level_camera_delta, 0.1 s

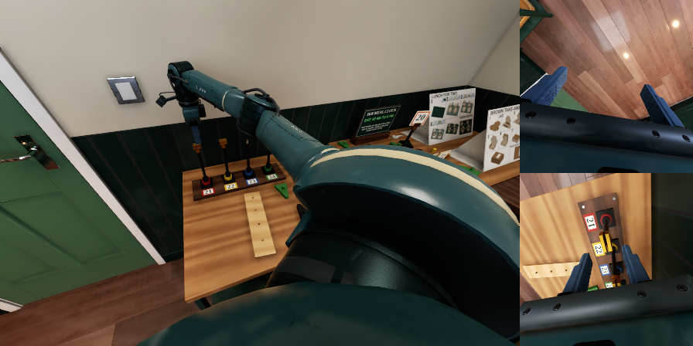R -232 318 585, -1 100 0, -33 0 94, 45. L -473 286 -277, 0 100 0, -50 0 -86, 110. Base. Head -53 40. Camera 571, 0 64 77, 100 0 0

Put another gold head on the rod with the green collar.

R550477510501493498500 L501500500 B500500500
